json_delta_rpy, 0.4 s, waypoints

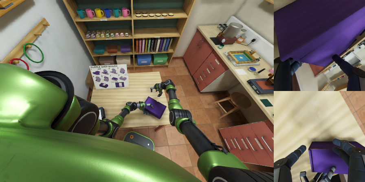R 621 23 929, -3 9 -100, -14 -99 -9, 70, tips 0 -44 145, 12 43 147, -12 43 146. L 439 18 856, 12 -75 -65, 71 -39 58, 62, tips 0 43 145, 12 -38 146, -12 -36 146. Base. Camera 94 26 1812, 47 19 -86, 38 -93 0

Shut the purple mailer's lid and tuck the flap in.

{"right": {"rotation": {"roll": 0.0, "pitch": 0.2, "yaw": -0.8}, "thumb": {"thumb_x": 0.0, "thumb_y": -0.2, "thumb_z": 0.0}, "index": {"index_x": 0.0, "index_y": -0.5, "index_z": 0.3}, "middle": {"middle_x": 0.0, "middle_y": 0.2, "middle_z": 0.2}}, "left": {"position": {"x": -6.5, "y": 2.7, "z": 10.0}, "rotation": {"roll": 0.9, "pitch": 0.9, "yaw": 0.7}, "grip": 0.41, "thumb": {"thumb_x": 0.0, "thumb_y": -7.8, "thumb_z": 0.3}, "index": {"index_x": 0.0, "index_y": 4.1, "index_z": 0.0}, "middle": {"middle_x": 0.0, "middle_y": 4.0, "middle_z": 0.0}}, "base": {"forward": -0.7, "left": 0.3, "turn_left": 0.0}}
